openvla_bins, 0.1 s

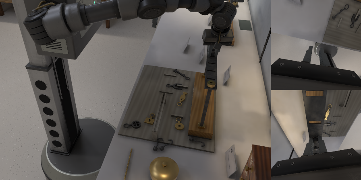R 332 -158 1169, 4 55 83, -100 0 4, 17. L 107 -362 1487, 0 77 64, -23 62 -75, 24. Base. Camera 1647, 1 -77 -64

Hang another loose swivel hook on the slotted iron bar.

128 128 128 128 128 128 75 128 128 128 128 128 128 56 128 128 128
